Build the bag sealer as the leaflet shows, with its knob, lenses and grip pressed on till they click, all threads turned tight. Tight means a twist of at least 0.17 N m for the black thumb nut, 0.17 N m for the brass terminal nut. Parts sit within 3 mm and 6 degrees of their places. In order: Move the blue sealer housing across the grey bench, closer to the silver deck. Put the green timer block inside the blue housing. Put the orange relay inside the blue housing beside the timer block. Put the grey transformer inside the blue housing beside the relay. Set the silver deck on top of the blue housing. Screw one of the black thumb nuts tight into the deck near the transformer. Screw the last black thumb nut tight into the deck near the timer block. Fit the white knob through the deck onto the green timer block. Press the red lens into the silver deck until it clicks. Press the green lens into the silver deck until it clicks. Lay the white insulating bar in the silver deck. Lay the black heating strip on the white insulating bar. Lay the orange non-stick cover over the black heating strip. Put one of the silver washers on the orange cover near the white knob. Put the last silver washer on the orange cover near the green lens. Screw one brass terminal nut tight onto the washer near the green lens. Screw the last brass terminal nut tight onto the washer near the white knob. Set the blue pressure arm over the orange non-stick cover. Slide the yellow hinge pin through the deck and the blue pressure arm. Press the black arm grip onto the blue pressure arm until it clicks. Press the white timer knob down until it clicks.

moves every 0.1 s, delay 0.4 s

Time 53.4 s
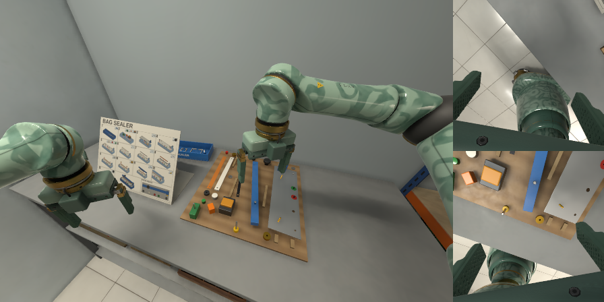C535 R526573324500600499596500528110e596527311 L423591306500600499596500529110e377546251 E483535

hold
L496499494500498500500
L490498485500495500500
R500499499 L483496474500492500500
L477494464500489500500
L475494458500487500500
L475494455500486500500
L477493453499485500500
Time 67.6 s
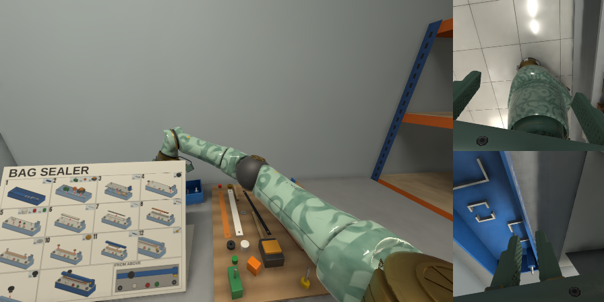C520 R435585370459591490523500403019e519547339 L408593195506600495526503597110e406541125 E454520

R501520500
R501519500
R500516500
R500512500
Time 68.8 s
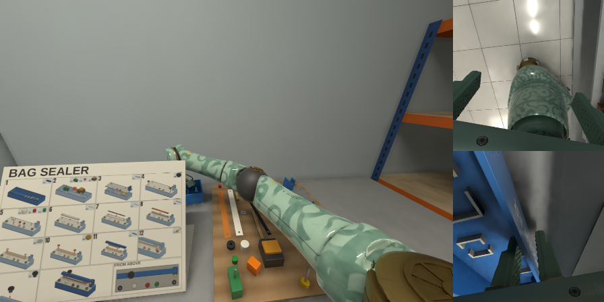C520 R435602370460591491522500402019e519556338 L408593195506600495526503597110e406541125 E454520

R500493500
R500487500
R500475500
R500464499
R501454499
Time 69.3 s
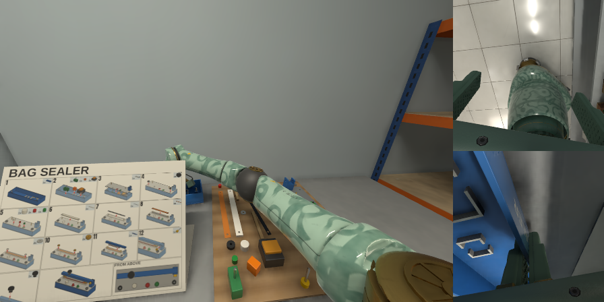C520 R435602370460591491522500403004e519556338 L408593195506600495526503597110e406541125 E454520

R502455500
R501458501
R500463500
R500469500
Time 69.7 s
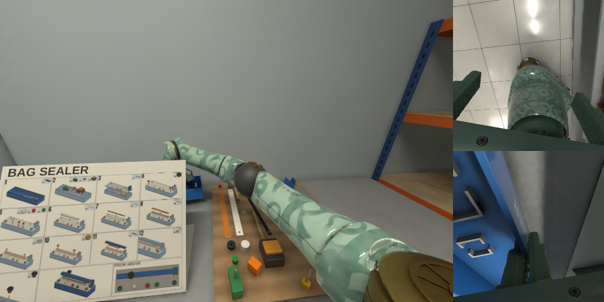C520 R435592370461591489522497402004e518549338 L408593195506600495526503597110e406541125 E454520

R501478500
R501487500
hold
hold
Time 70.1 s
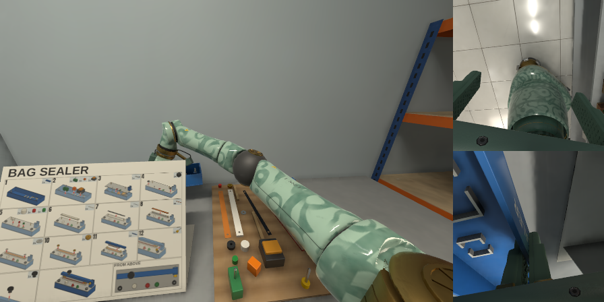C520 R435577370461591489522498402004e516540337 L408593195506600495526503597110e406541125 E454520

R511495500
R523494500503500501500
R537494501
R546494501e550513514
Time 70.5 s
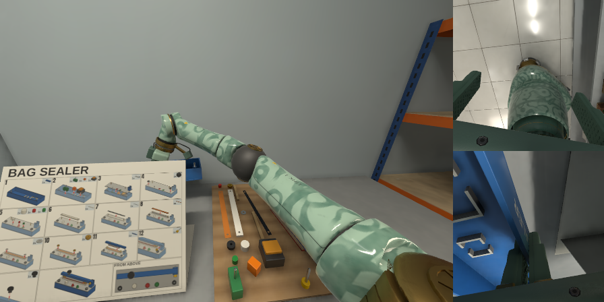C520 R435574370460591489522498402004e516539336 L408593195506600495526503597110e406541125 E454520

R551495501e553512511
R552496501e553505507
R553495500
R554495499502500501500
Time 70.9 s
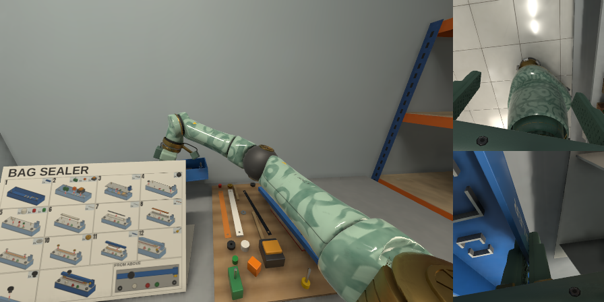C520 R446574370460591490522499402004e532543342 L408593195506600495526503597110e406541125 E454520

R554495500
R554495500
R554495500
R554495500
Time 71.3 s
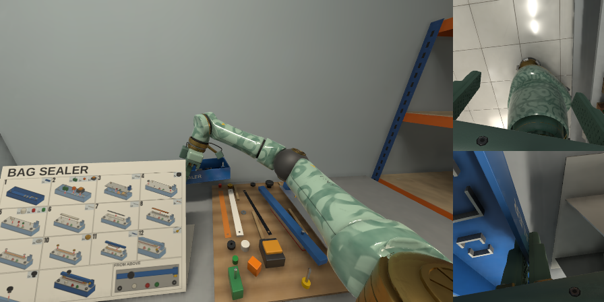C520 R468574369460591489522498403004e554545343 L408592195506600495526503597110e406541125 E454520

R554495500
R553495500
R553495500
R553495499
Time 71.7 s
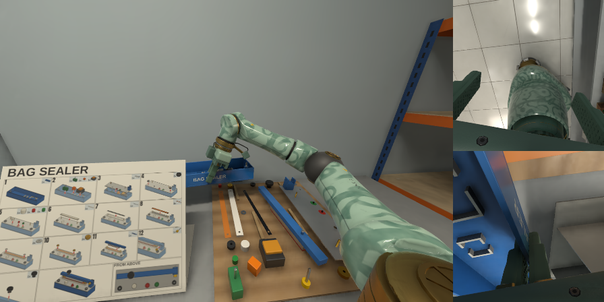C520 R491574369460591489523498403004e574546339 L408592195506600495526503597110e406541125 E454520

R551495500
R546496500
R535496500
R524495499
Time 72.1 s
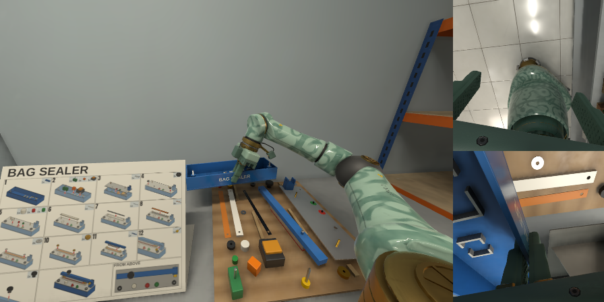C520 R513573369460591489523498403004e590545330 L408592195506600495526503597110e406541125 E454520

R512495499
R504495500
R501495500
R501495500503500501500
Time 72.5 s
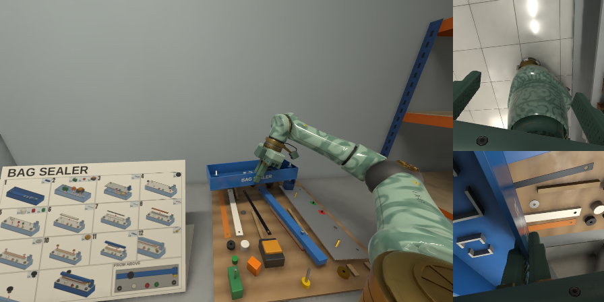C520 R530574369460591489522498403004e599545324 L408592195506600495526503597110e406541125 E454520

R501495499
R501495499503500501500
hold
R501495500503500501500
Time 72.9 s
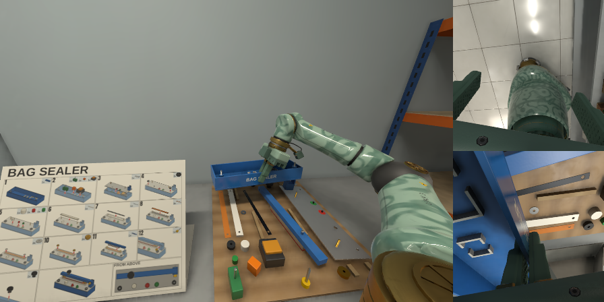C520 R532574369460591489522498403004e600545323 L408592195506600495526503597110e406541125 E454520

hold
hold
hold
hold
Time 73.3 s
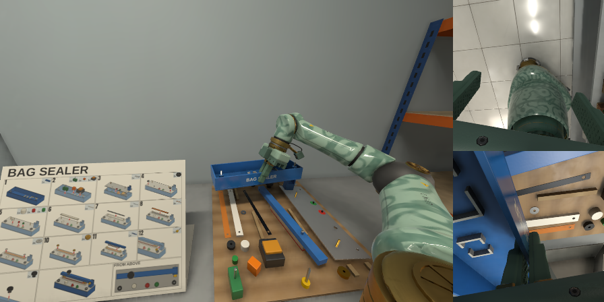C520 R532574369460591490522499403004e600545323 L408592195506600495526503597110e406541125 E454520

R501494499
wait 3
B499499496
B497494484
R502495499 B494488467
B491483452
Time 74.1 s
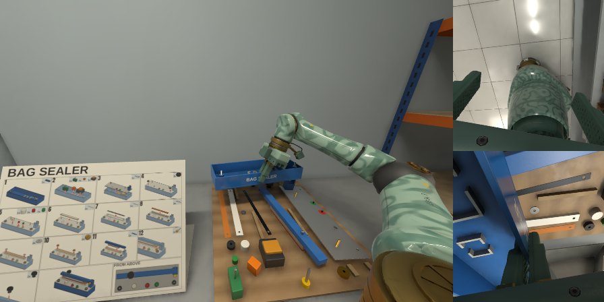C520 R532573369460591490522499403004e600545323 L408592195506600495526503597110e406541125 E454520

B489479440
B487477435
B487477435
B488479439
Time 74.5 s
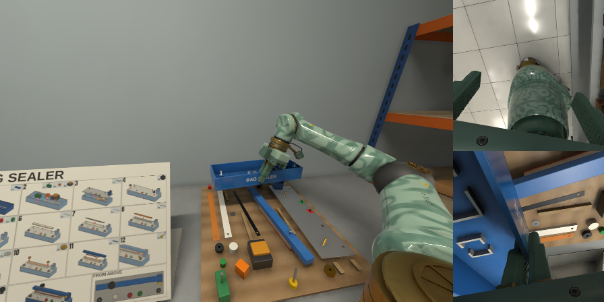C520 R532573369460591490523499403004e600545323 L408592195506600495526503597110e406541125 E454520

B491482449
L499500498500500500500 B493487463
B496493480
R498494498 L499501498
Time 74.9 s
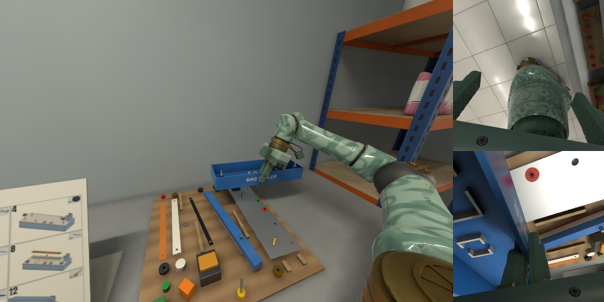C520 R532573369460591490522499402004e600545322 L408592195506600495526503597110e406541125 E454520

hold
hold
hold
hold
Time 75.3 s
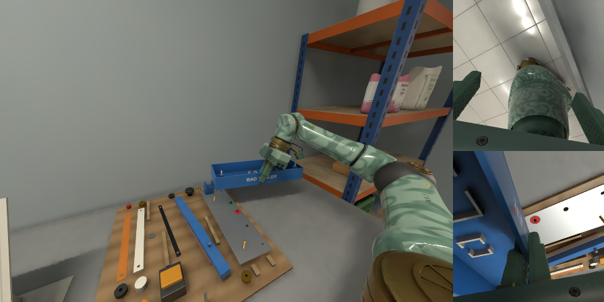C520 R532573369459591490522499402004e600545323 L408592195506600495526504597110e405541125 E454520

hold
hold
R501495499502502501500
R501495499502505501500
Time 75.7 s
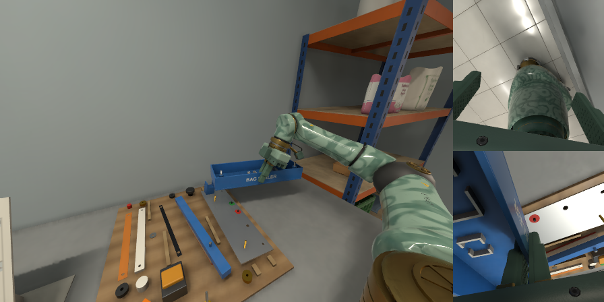C520 R532573369460591490522499403004e600545323 L408592195506600495526504596110e406541125 E454520

R501495500502509501500
R500496501503512501500
R500496501502515501500
R501496500502516501500
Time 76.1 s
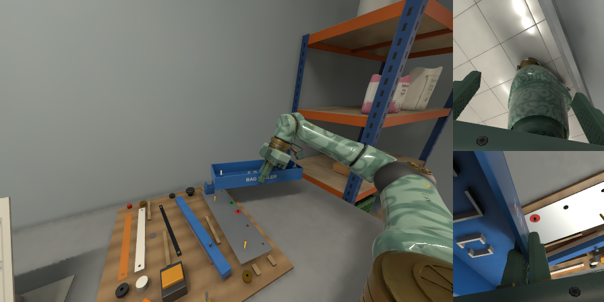C520 R532573369459591492518499402004e601545322 L408592195506600495526504596110e406541125 E454520

R501496500502517501500
R501496501502517500500
R500495501502517500500
R500495501503516500500
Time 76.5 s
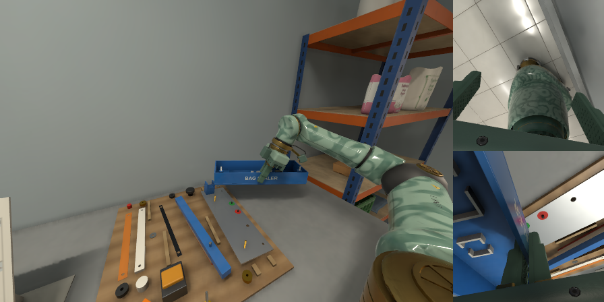C520 R532574369458591502495500400004e603545319 L408592195506600495526504596110e406541125 E454520

R501496501503515500500
R502496501502516500500
R502496500502517500500
R501496500502517499500
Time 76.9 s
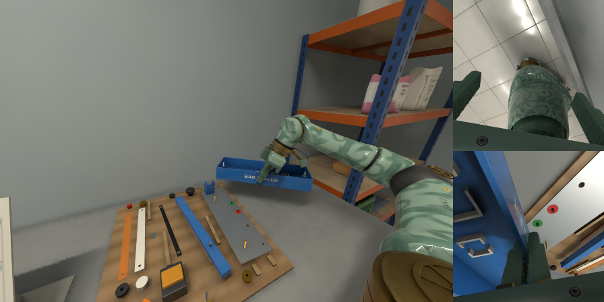C520 R532574370460591514468500405004e606545317 L408592195506600495526504596110e406541125 E454520

R501496500502516499500
R501497500502516499500
R502497500502516499500
R502496500502516499500
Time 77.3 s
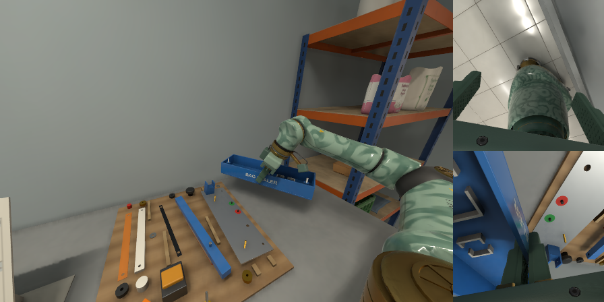C520 R532574371465590524443500418004e606544316 L408592195506600495526504596110e406541125 E454520

R502496500502517499500
R502499500501517499500
R501508499501513499500
R501518499501509498500e500505502
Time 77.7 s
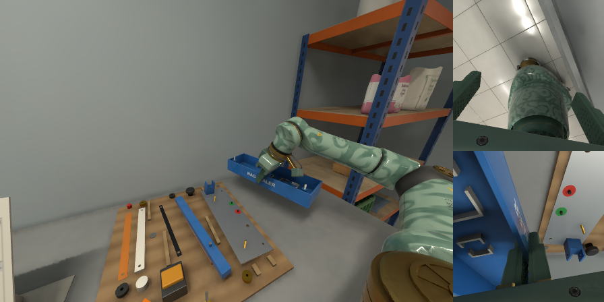C520 R532575372473590533423500436004e606544316 L408592195506600495526504596110e406541125 E454520

R502531499
R501537499501501498500
R502532498
R503519498
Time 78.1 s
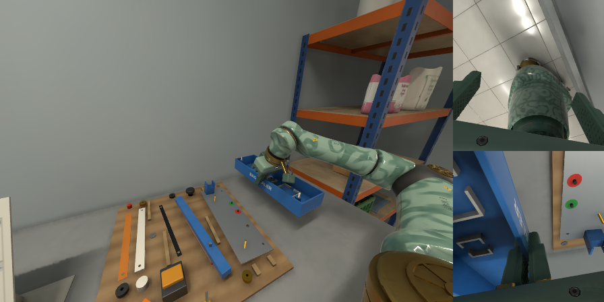C520 R532580372480590539411500455004e605545317 L408592195506600495526504596110e406541125 E454520

R502507498
hold
R501495498
hold
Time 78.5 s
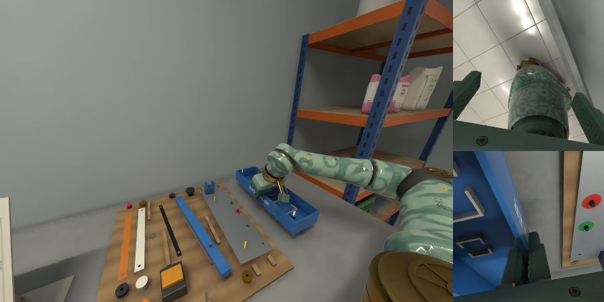C520 R532595372480590539411499455004e606546316 L408592195506600495526504596110e406541125 E454520

R501496498
R502501499501502497500
R502507499
R501507499501501497500
R501503499
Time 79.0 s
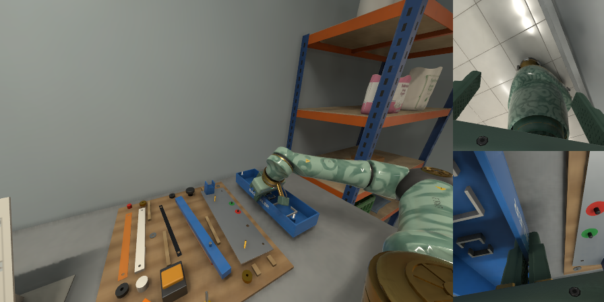C520 R532596372480590538411500455004e606546316 L408592195506600495526504597110e406541125 E454520

R501501498
R501500498
hold
R501498499502501498500
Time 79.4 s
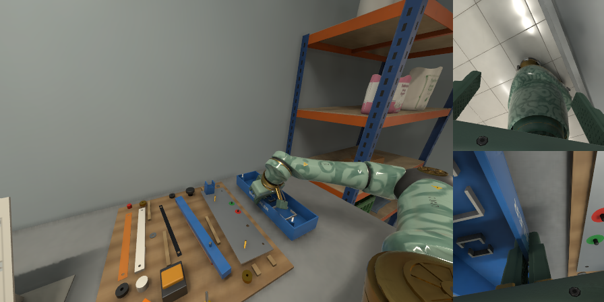C520 R533600372483591538410501457004e606546317 L408592195506600495526504596110e406541125 E454520

hold
hold
R501501499500501500514
hold
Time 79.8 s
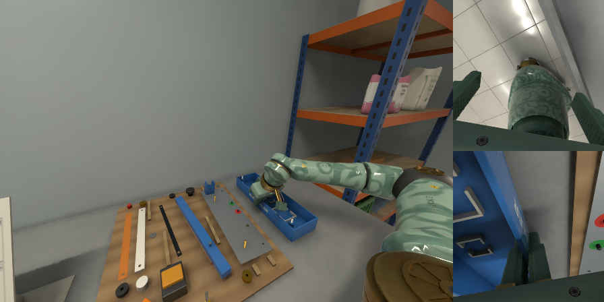C520 R533601372483591538410501457004e605546317 L408592195506600495526504597110e406541125 E454520

hold
hold
R501498500501500500500
R501488500
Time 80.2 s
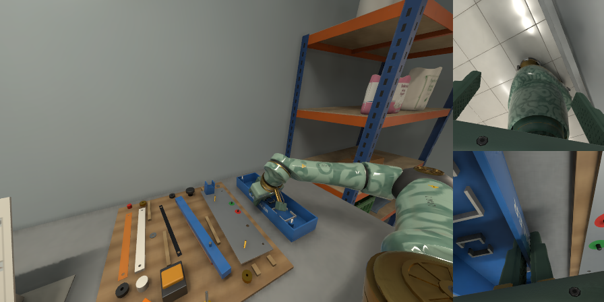C520 R533602373483591538409501458018e605546318 L408593195506600495526504597110e406541125 E454520

R500475499
R497463496
R492458490499499500504
R482470479498492499500
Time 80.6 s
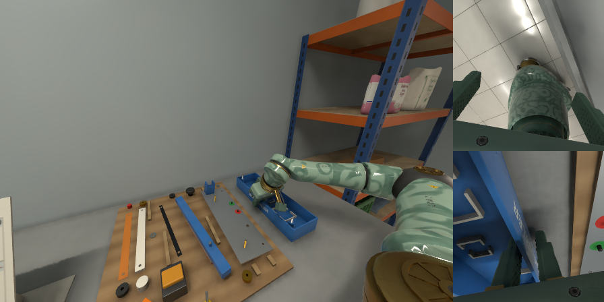C520 R533601372483591539409501458018e606546317 L408593195506600495526504596110e406541125 E454520

R472486468497485498505
R468496463496482497500
R468499462495482497503
R468500462496482497500
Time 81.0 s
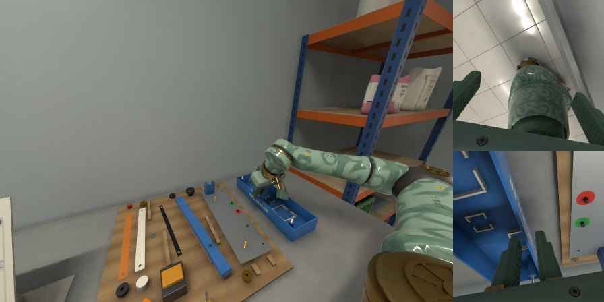C520 R530585370482591538410501456022e604545319 L408593195506600495526504597110e406541125 E454520

R469501463496482497504
R471501465496482497500
R472500466497482497504e473499518
R472500466497482496500
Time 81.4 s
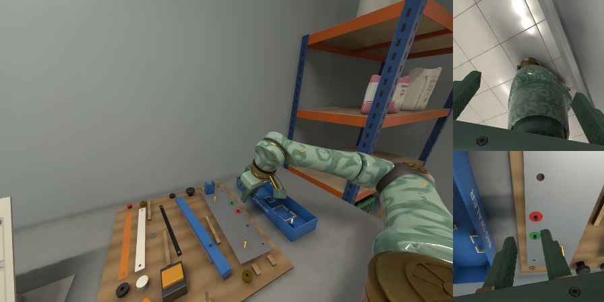C520 R516584354478594528425502434030e597546326 L408593195506600495526504596110e406541125 E454520

R472499466497482496503
R472500466497482496500
R473500467498482496504
R473500467498482496500
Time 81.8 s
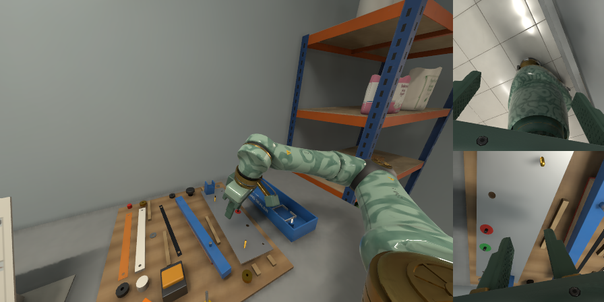C520 R503584339477596517445502416038e585546334 L408592195506600495526504597110e406541125 E454520

R473500467498482496504
R474500467499482496500
R474500467499482496503
R474500467500482496500
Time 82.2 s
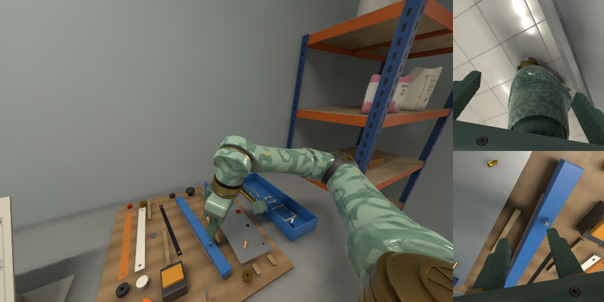C520 R491584325480598508470501405045e567545341 L408592195506600495526504597110e406541125 E454520

R473500468500483496504
R473499467500482496500
R474499467500482496503
R474500468501482495500
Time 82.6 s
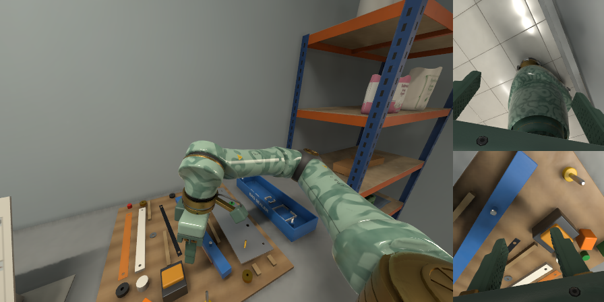C520 R479584310486599501497501400052e546544344 L408592195506600495526504596110e406541125 E454520

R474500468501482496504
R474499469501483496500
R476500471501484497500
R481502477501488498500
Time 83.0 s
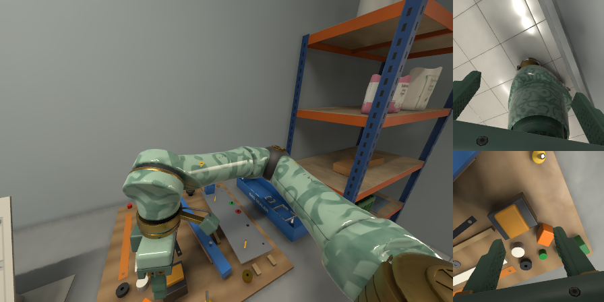C520 R468584297493600499524501403059e525540340 L408592195506600495526504596110e406541125 E454520

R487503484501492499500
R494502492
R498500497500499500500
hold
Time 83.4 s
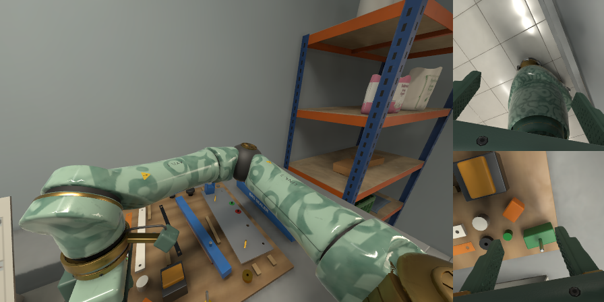C520 R456585284499600500547500412063e508537332 L408592195506600495526504596110e406541125 E454520

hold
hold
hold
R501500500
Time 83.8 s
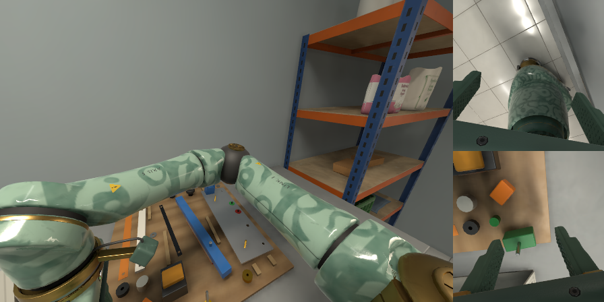C520 R454586281501600500552500415063e505537330 L408592195506600495526504596110e406541125 E454520

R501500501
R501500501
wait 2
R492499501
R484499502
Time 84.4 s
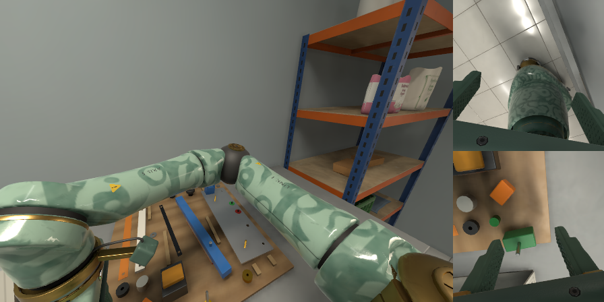C520 R454586281500600500552500414063e505537331 L408592195506600495526503597110e406541125 E454520

R482499502
R485499501
R492499501500499501500
hold
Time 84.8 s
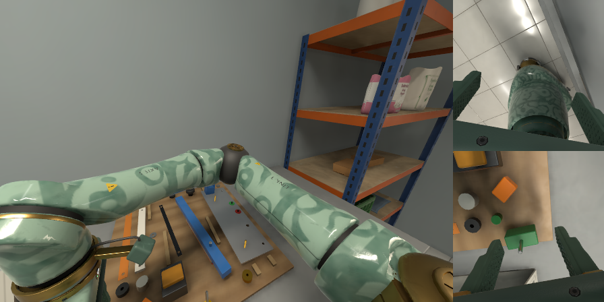C520 R450586282501600500552500414063e503537330 L408592195506600495526504597110e406541125 E454520

hold
hold
R500507499
R500515499
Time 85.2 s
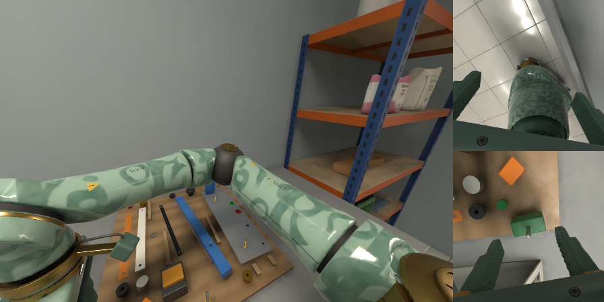C520 R446586282500600500552500415063e501536328 L408592195506600495526504596110e406541125 E454520

R500520500
R500522500
R501520500
R501517500
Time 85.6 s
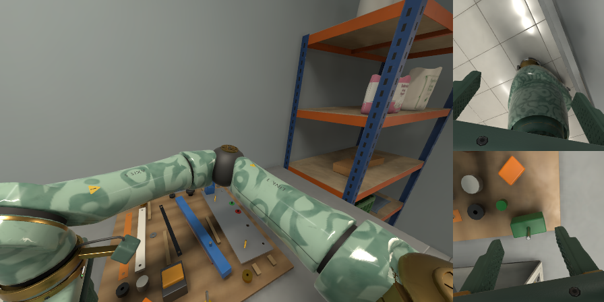C520 R446589282500600500552500415063e501538328 L408592195506600495526503597110e406541125 E454520

R500514500
R500510500
R500504500
hold
